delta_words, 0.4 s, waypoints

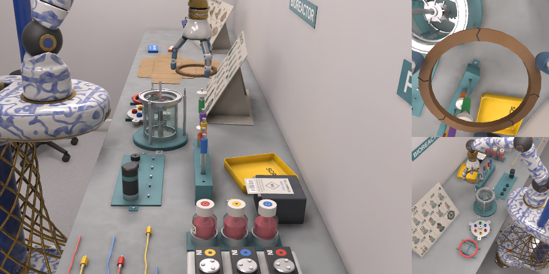R -16 400 1425, -1 100 0, 100 1 -4, 125, tips 0 -71 147, 60 35 147, -62 35 147. Base. Camera 668, 1 41 91, 100 -3 0

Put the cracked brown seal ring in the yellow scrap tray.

R right 114 down 29 near 88 cw 11 close 15t500507501i490495501m510495502 B500500500
